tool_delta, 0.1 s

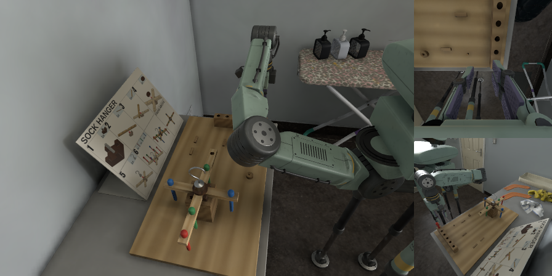R 139 587 758, 0 100 -1, 24 1 97, 36. Base. Camera 757, -6 70 72, 100 9 0

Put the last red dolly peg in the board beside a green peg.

R486532508499500500500 B500500500
